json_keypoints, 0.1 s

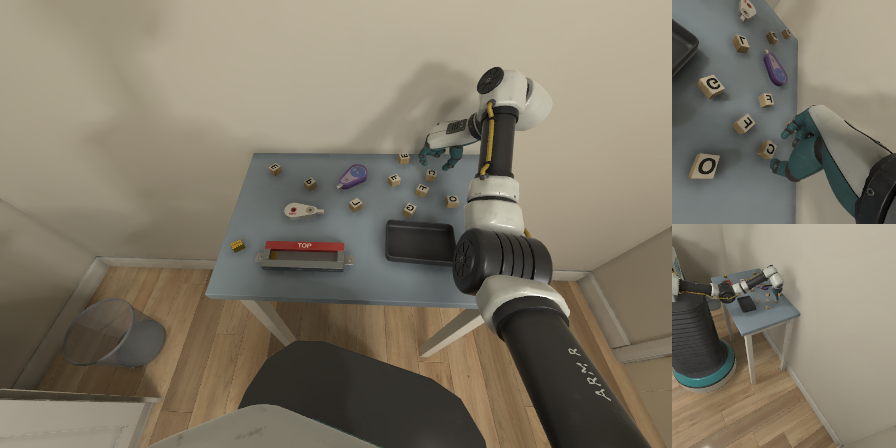R 673 -50 892, 21 -1 -98, 6 100 1, 22, tips 15 21 125, 15 72 125, 6 44 74, -10 40 66, -21 39 60. Base. Head 18 50. Camera 111 22 1362, 54 20 -82, 31 -95 -3
{"arm": {"points": [647.7, -48.7, 1009.6, 671.5, -70.6, 892.1, 674.2, -28.4, 892.4], "thumb": [14.6, 20.7, 124.6], "index": [15.3, 72.5, 125.5], "middle": [6.1, 43.7, 74.1], "ring": [-10.1, 40.2, 66.2], "little": [-21.5, 39.1, 59.7]}, "base": [0.0, 0.0, 0.000], "head": [0.315, 0.868]}

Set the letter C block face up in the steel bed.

{"arm": {"points": [647.3, -48.2, 1004.7, 671.3, -69.9, 887.3, 674.1, -27.9, 887.6], "thumb": [14.8, 20.6, 124.6], "index": [15.0, 73.1, 125.5], "middle": [6.0, 43.7, 74.2], "ring": [-10.1, 40.3, 66.7], "little": [-21.1, 39.1, 60.0]}}
